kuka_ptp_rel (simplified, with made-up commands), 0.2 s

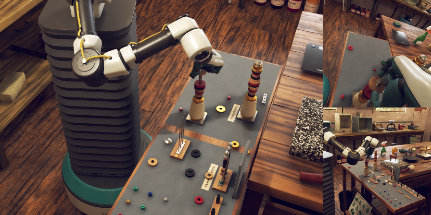R joints 12 59 112 92 -83 -19, 408 -328 1074, -17 16 -97, 68 73 0, 19, tips 17 22 106, 17 70 108, 6 44 68, -10 41 60, -22 41 55. Torso joints 451. Base. Camera 332 -1408 1895, -4 74 -67, 100 6 1

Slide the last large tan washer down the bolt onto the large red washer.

PTP_REL {A1 0.46, A2 -4.78, A3 -4.75, A4 -1.37, A5 -3.08, A6 -2.75}
GRIP(16.4)
